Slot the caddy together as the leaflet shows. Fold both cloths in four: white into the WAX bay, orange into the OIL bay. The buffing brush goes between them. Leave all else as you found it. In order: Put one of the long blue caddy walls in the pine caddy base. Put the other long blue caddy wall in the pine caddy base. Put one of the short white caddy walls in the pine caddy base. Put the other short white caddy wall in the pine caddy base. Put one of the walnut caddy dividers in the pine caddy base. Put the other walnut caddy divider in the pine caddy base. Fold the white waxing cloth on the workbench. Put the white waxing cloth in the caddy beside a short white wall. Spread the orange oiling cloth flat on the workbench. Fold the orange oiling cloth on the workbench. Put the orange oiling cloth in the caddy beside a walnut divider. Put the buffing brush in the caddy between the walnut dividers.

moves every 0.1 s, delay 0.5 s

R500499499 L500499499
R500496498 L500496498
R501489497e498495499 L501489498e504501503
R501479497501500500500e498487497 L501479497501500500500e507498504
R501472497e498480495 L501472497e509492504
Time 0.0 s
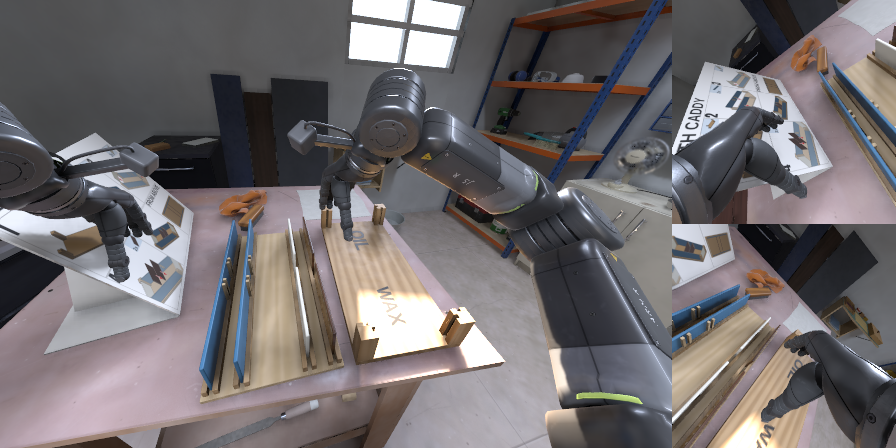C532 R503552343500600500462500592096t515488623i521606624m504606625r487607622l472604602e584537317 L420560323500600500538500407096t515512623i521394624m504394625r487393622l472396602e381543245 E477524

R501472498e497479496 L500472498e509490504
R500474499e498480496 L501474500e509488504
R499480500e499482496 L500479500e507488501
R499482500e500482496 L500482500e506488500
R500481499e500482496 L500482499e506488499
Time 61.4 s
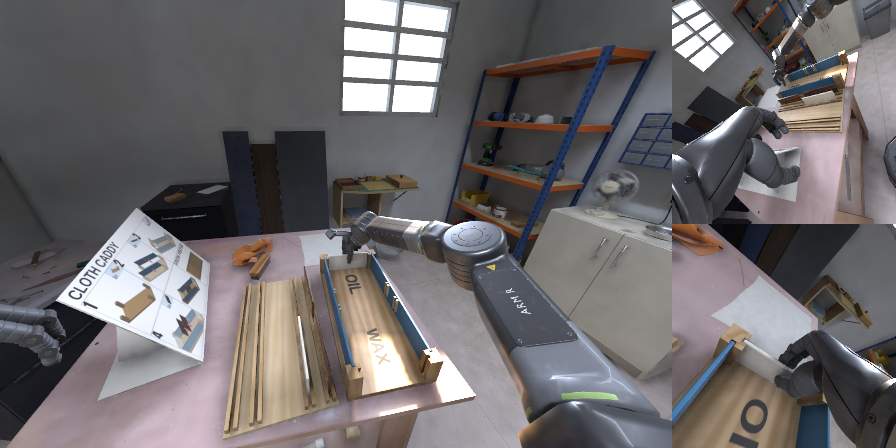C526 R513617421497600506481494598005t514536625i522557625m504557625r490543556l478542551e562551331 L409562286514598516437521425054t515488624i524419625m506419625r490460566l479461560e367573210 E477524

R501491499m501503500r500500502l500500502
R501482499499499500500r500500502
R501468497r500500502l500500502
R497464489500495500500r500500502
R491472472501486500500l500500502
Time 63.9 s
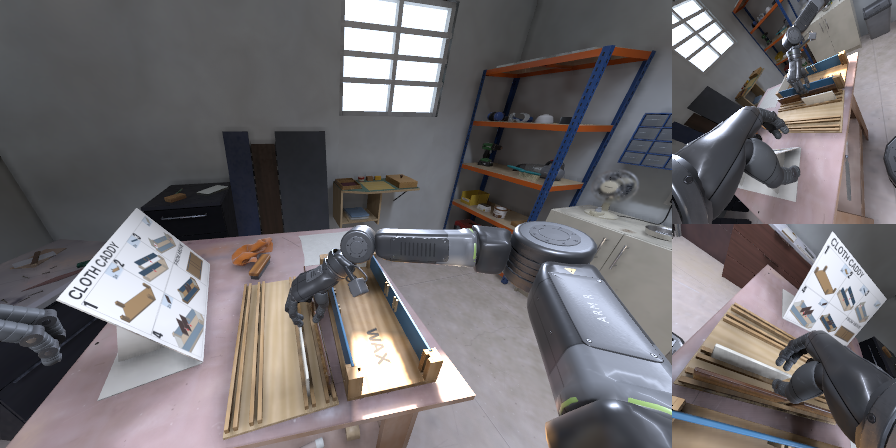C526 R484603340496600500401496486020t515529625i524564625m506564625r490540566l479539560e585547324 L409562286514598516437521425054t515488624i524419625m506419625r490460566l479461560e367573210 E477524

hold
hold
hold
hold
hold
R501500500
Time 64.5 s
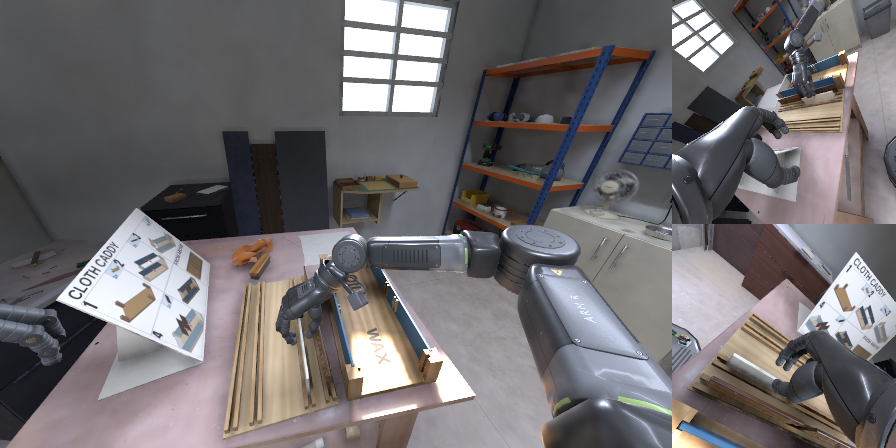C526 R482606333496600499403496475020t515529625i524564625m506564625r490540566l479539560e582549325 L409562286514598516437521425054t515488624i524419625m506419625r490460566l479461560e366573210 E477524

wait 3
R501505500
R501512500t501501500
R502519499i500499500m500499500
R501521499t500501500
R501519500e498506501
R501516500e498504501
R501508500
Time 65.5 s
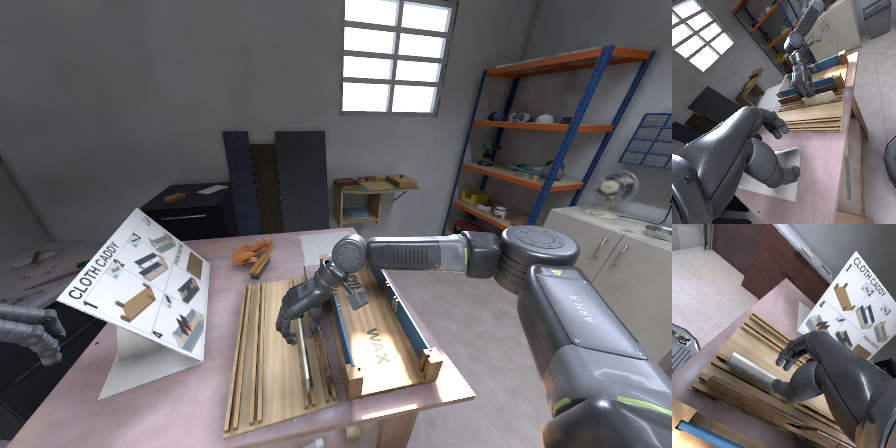C526 R482607334496600499403496475020t515529625i524564625m506564625r490540566l479539560e582550326 L409562286514598516437521425054t515488624i524419625m506419625r490460566l479461560e367573210 E477524

R501504499
hold
R501499499t500505500i500496500m500495500
hold
Rt500505500i500496500m500495500
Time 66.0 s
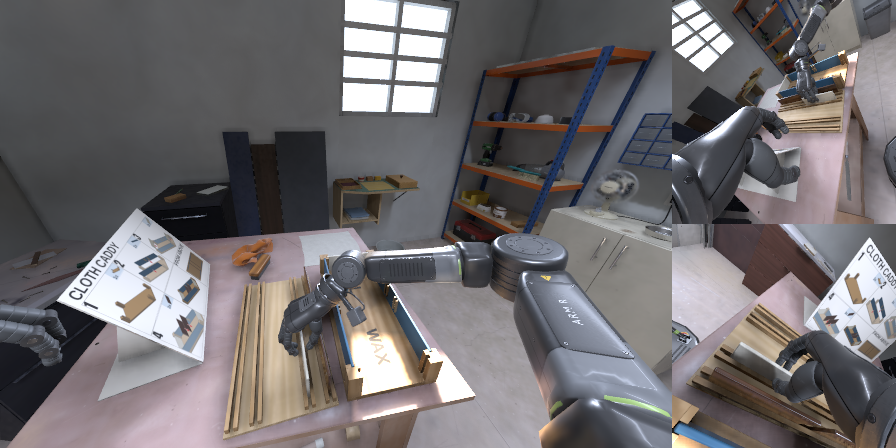C526 R482617334496600499403496475018t515530625i524563625m506563625r490540566l479539560e581554326 L409563286514598516437521425054t515488624i524419625m506419625r490460566l479461560e367573210 E477524

Rt500505500i500495500m500495500
Rt500505500m500495500
Rt500505500i500495500m500495500
Rt500500499i500495500m500500499
Rt500505498i499499499m500497498
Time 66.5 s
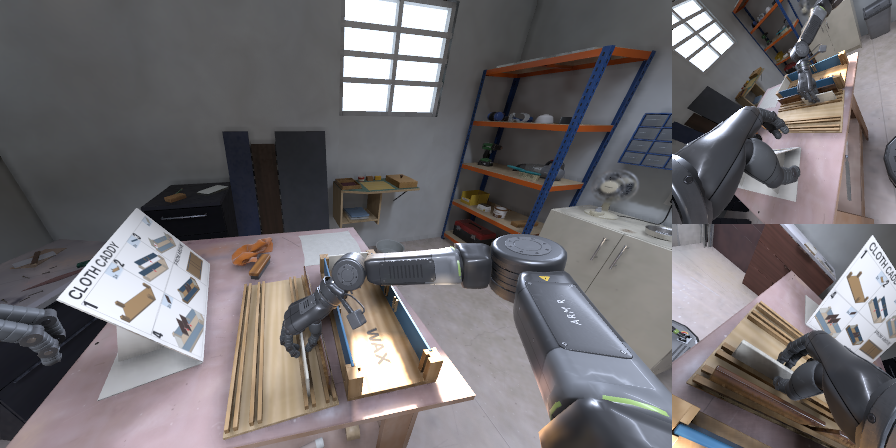C526 R482617334496600499403496475010t515534625i524560625m506559625r490540566l479539560e581554326 L409562286514598516437521425054t515488624i524419625m506419625r490460566l479461560e367573210 E477524

Rt501512496i498497498m499495497r500500499l500500499
Rt502518494i498495497m499493497r500500497l500500497
Rt502519494i498493498m499492497
Ri499493497r500500497l501500497
Rt502517494i499492497m500491496r500500497
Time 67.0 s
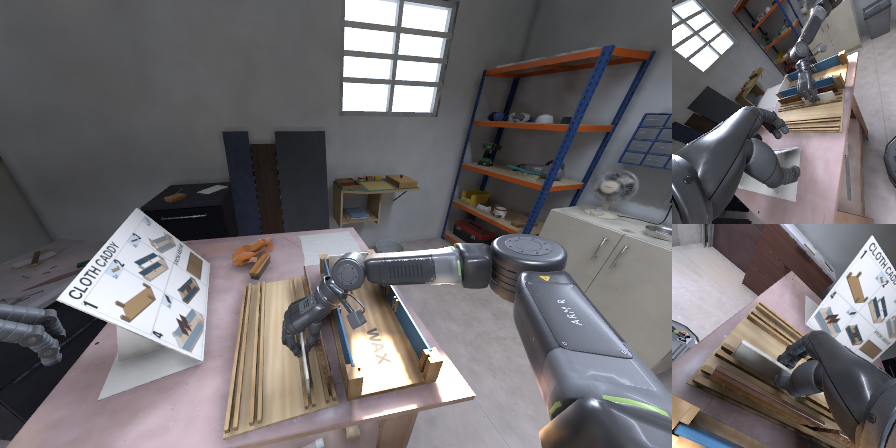C526 R482617334496600499403496475004t515536625i525554626m507555626r490540566l479539560e581554326 L409562286514598516437521425054t515488624i524419625m506419625r490460566l479461560e367573210 E477524

Rl501501498
Rr500500497l500500498
R501498499
R501490499r500501497l500500498
R501480500
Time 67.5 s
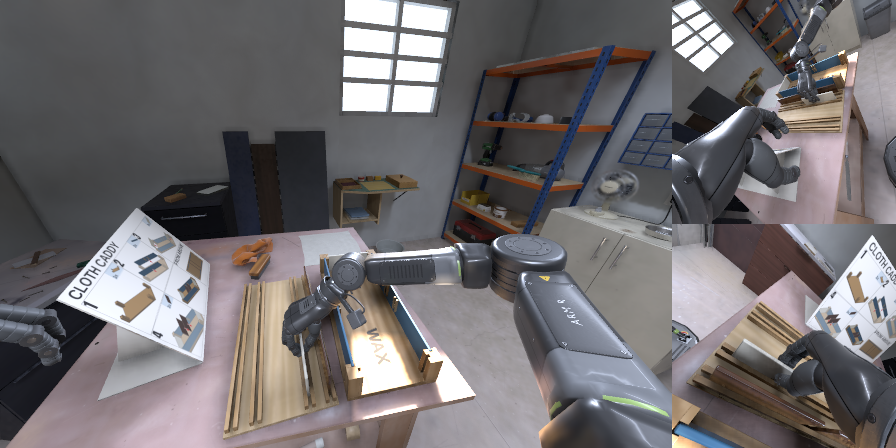C526 R482617334496600499403496475001t515539625i524555625m506555626r490540562l479539556e581554326 L409562286514598516437521425054t515488624i524419625m506419625r490460566l479461560e367573210 E477524

R500468500
R501460499500499500500r499501499l500501499
R505457498500496500500e503481497
R511460497500491500500
R522474495500482500500r500501499l500501499
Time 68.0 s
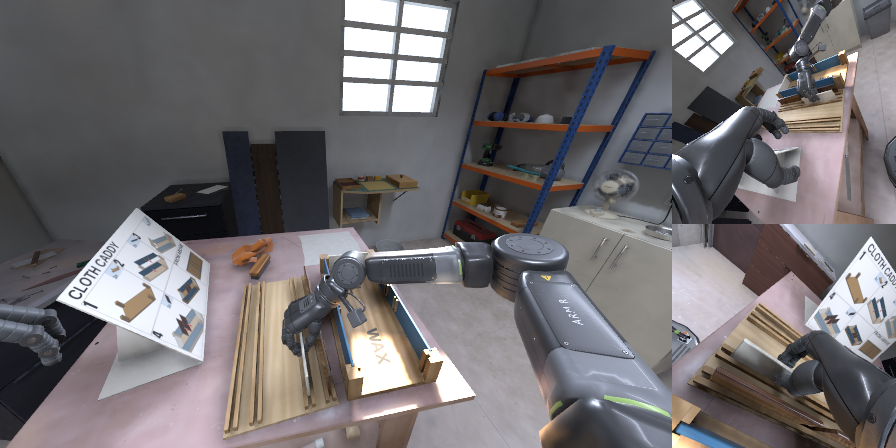C526 R482615334496600499403496475001t515539625i524555625m507555626r490540558l479540553e581554326 L409562286514598516437521425054t515488624i524419625m506419625r490460566l479461560e367573210 E477524

R532490492500473500500
R538499491500468500500
R540500491500466500500
R539500491500466499500e507504497
R539500490500466499500e504501498
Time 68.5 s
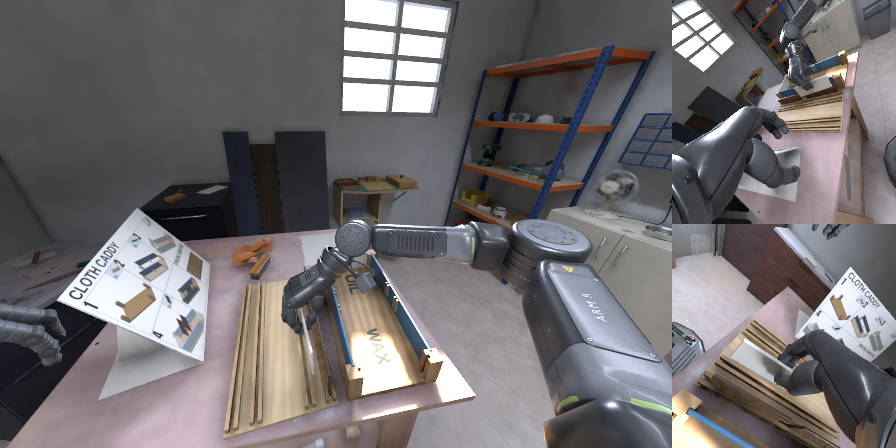C526 R485597333496600499406496467001t515539625i524555625m507555626r490541557l478541552e583546325 L409563286514598516437521425054t515488624i524419625m506419625r490460566l479461560e367573210 E477524

R539500490500466499500e504500498
R539500491499466499500e504502498
R539500491499466499500e504501498
R539500491500467499500e505500497
R537500491500468499500
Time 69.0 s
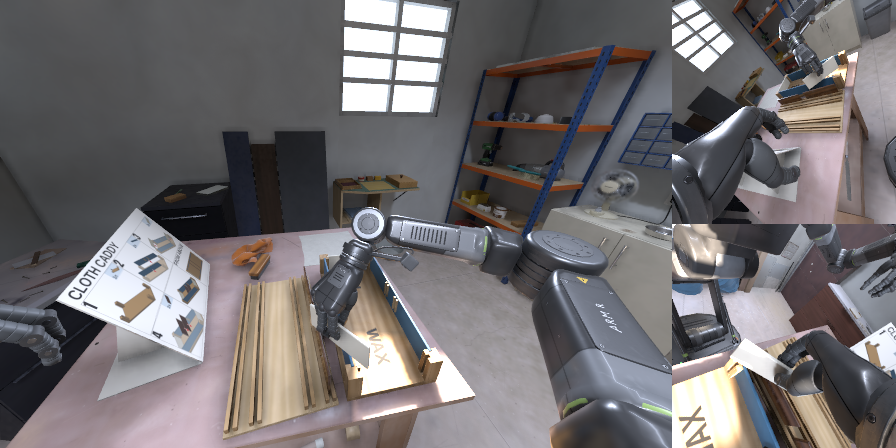C526 R503596328497600498438496422001t515539625i524555625m507555626r490542556l478542551e588550322 L409562286514598516437521425054t515488624i524419625m506419625r490460566l479461560e366573210 E477524

R534500491500470499500
R524506493500478499500
R516509496500487499500
R507507498500494499500
hold
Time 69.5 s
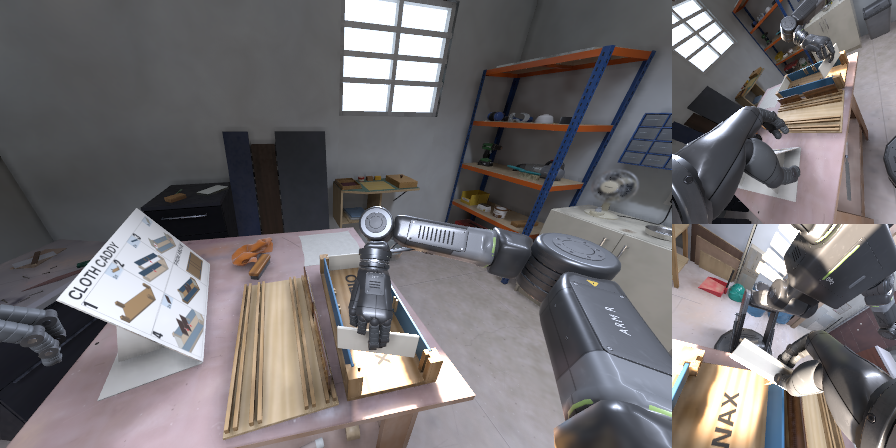C526 R523596324499600496491496401001t515539625i524555625m507555626r490542556l478542551e591551321 L409563286514598516437521425054t515488624i524419625m506419625r490460566l479461560e366574210 E477524

hold
hold
hold
R500502501498500501500
R500504501497501503500
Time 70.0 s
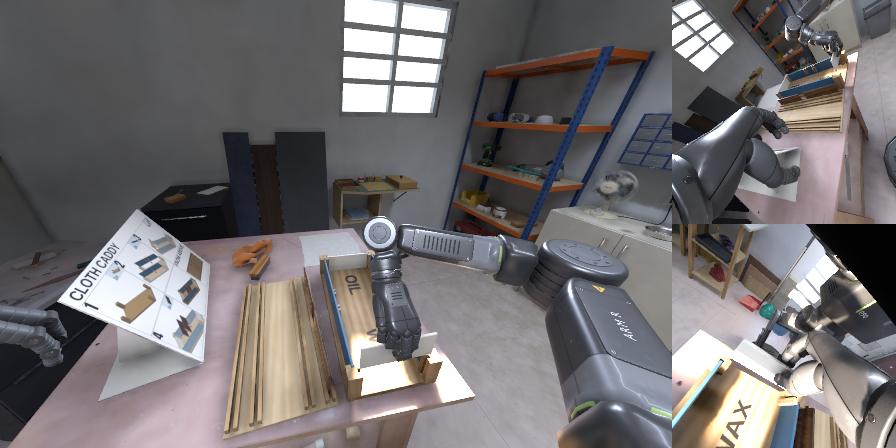C526 R532599322500600496519496402001t515539625i524555625m507555626r490542556l478542551e593553320 L409563287514598516437521425054t515488624i524419625m506419625r490460566l479461560e366574210 E477524

R500506501
R500506500
R500507499
R500506499
R501504500
Rt502517494i498493497m498490495r500501499
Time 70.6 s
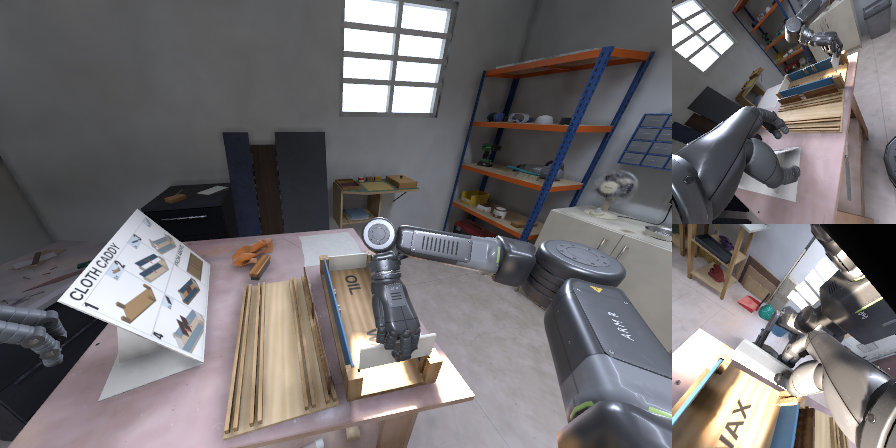C526 R532600322499600494518494402001t515539625i524555625m507555626r490542556l478542551e593554320 L409563287514598516437521425054t515488624i524419625m506419625r490460566l479461560e366574210 E477524

hold
R501501500499500500500
hold
hold
R501501499501500501500t504524489i497489496m499487493r500500501
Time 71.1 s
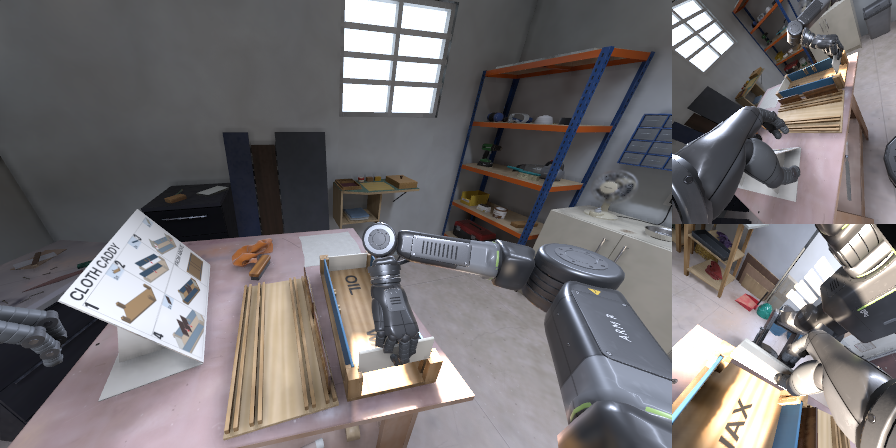C526 R531603322498600493518494402001t515539625i524555625m507555626r490542556l478542551e593555320 L409563287514598516437521425054t515488624i524419625m506419625r490460566l479461560e366574210 E477524

R500501499501500502500t505530485i497486494m499484491
R500501499501500503500t505531485
R499501499500500503500
R499503499r500500499
R499505499
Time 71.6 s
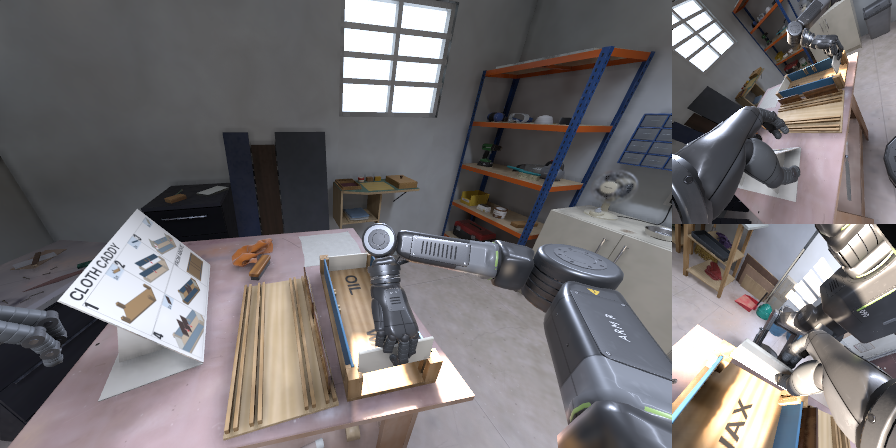C526 R531603322498600492518493402001t515539625i524555625m506555626r490543556l478542551e593555320 L409563287514598516437521425054t515488624i524419625m506419625r490460566l479461560e366574210 E477524

R499504499500500501500
hold
hold
R499507500500500499500t503530486i496486494
R499514500500500498500e497502502
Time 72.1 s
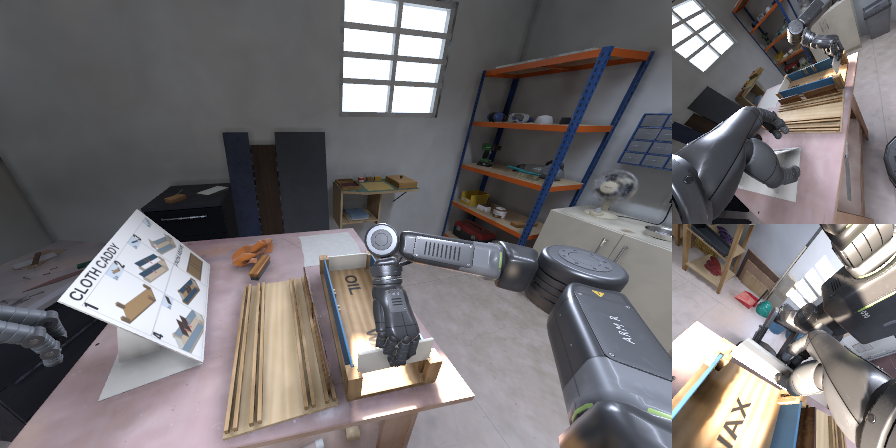C526 R531603322495600493519495402000t515540624i525555625m503555625r490543556l478542551e594555319 L409563287513598516437521425054t515488624i524419625m506419625r490460566l479461560e366574210 E477524

R498521500e498504502
R498524500e497506502
R499526500
R499524500
R499521499
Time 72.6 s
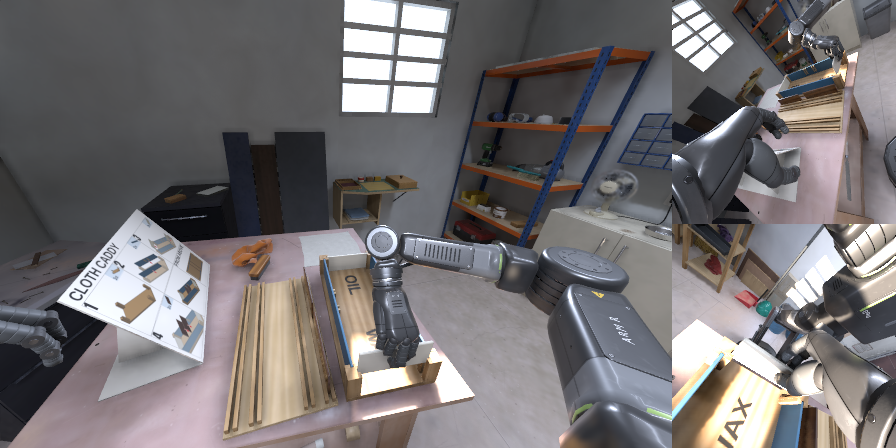C526 R531604322494600493519495402000t515540624i525555625m503555625r490543556l478542551e594556319 L409563287513598516437521425054t515488624i524419625m506419625r490460566l479461560e366574210 E477524

R499515500t502530485i496485493
hold
R500507500
Rt504531485i497486494m502485492
hold
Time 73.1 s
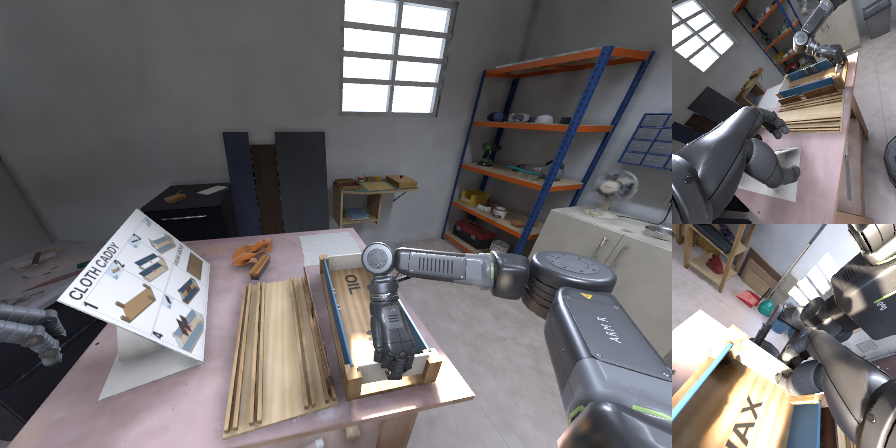C526 R531615322496600493519494402000t515540624i524555625m503554625r490543556l478542551e593559320 L409563286514598516437521425054t515488624i524419625m506419625r490460566l479461560e366574210 E477524

hold
R500500501
hold
hold
hold
R500499500
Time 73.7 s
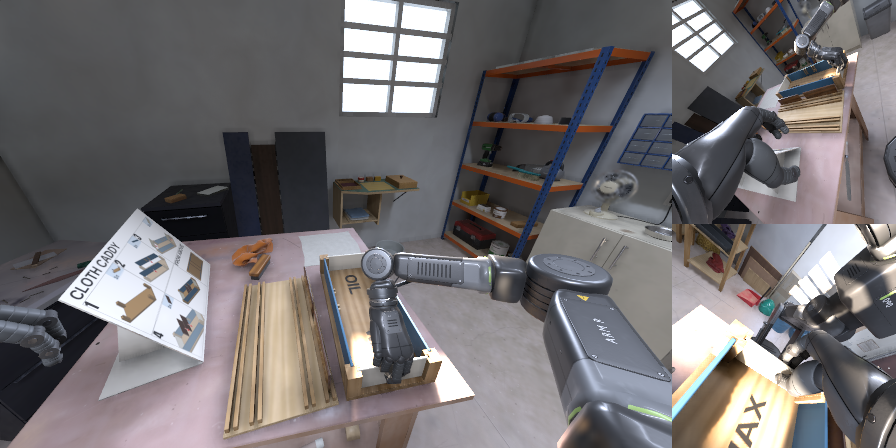C526 R531617322496600493519494402000t515540624i523555625m503555625r490543556l478542551e593560320 L409563287514598516437521425054t515488624i524419625m506419625r490460566l479461560e366574210 E477524

hold
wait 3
Rt502516494i499492497m501491496
Rt500501500i500499500m500499500
Rt500499500i500501500m500501500
R501500500t500499500i499502500m500502500
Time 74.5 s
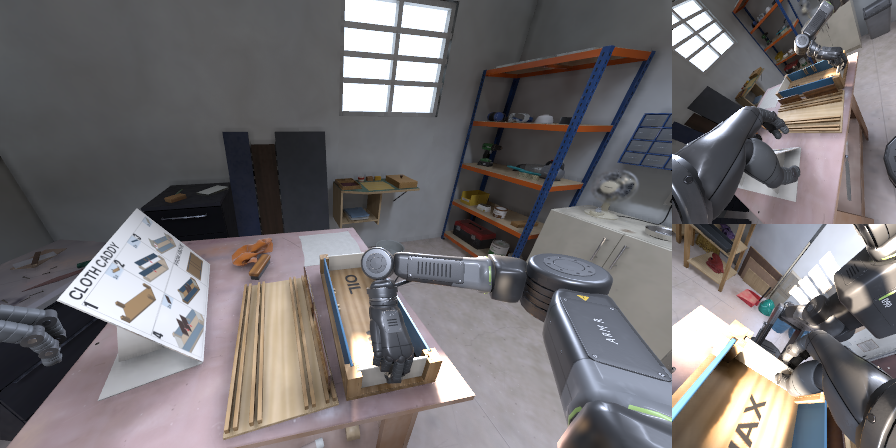C526 R531617322496600493519494402000t515540624i523555625m503555625r490543556l478542551e593560320 L409563286514598516437521425054t515488624i524419625m506419625r490460566l479461560e366573210 E477524

Rt500499499i499502499m500502499
Rt500498500i500503500m499502500
Rt500494500i500504500m501504500r500500503l500499503
Rt500495500m502503500r500499504
Rt500497500r500498507l501498506
Rm502501500
R500497499t500497500i500503500m501504500r500500503l500500503
R500492499r500500502l500500502
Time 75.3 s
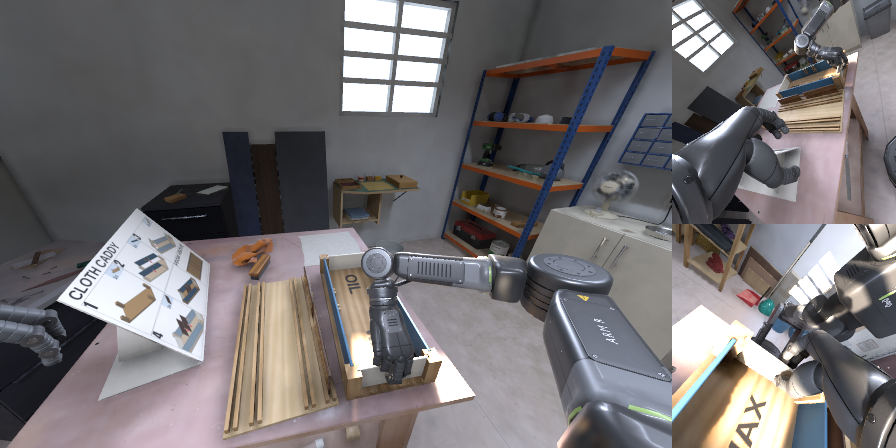C526 R531617322496600493519494402006t515537624i523558625m503558625r490543556l478542551e593560320 L409563286514598516437521425054t515488624i524419625m506419625r490460566l479461560e366573210 E477524

R499481499500501500500r500500502
R499467500
R492465510500507499500r500499502l501500501
R481475524500517499500
R470488536500525499500e479495512
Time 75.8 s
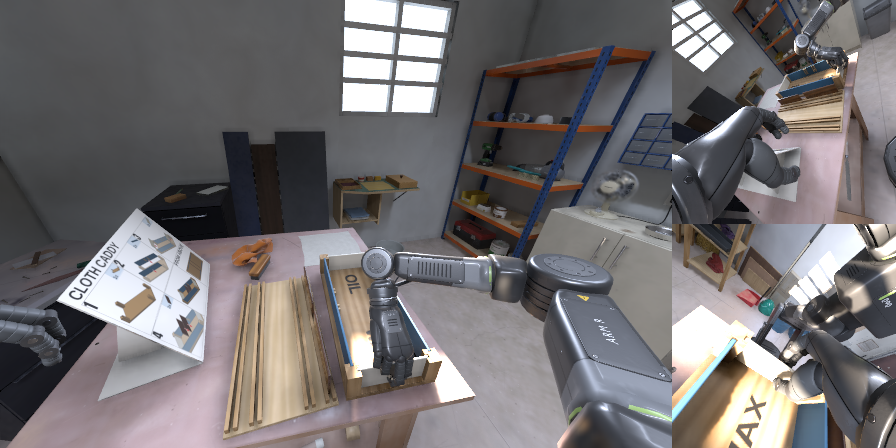C526 R531617322496600493519494402015t515531625i523562625m506562625r490541563l478539557e593560320 L409563286514598516437521425054t515488624i524419625m506419625r490460566l479461560e366573210 E477524

R466496542500529499500e477496512
R465499543500529499500e475498512
R465500543500530499500e473499512
R465500543500530499500e475500509
R465499543501530500500e474500509
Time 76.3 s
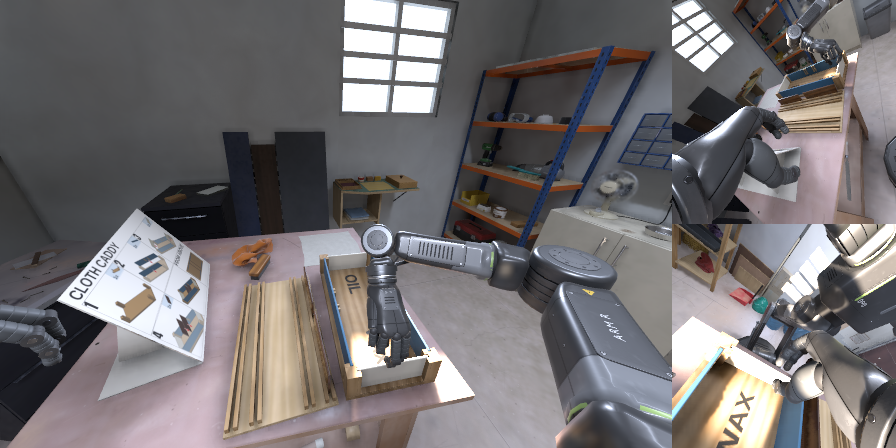C526 R527604326496600494508494400020t515529624i523564625m506565625r490540566l479539559e591556321 L409562286513598516437521425054t515488624i524419625m506419625r490460566l479461560e366574210 E477524

R465500543501530500500e472501509
R466501542501530499500e472502508
R466500542500530499500e471500506
R465500543501531499500e468499506
R466499542501530499500e467498504
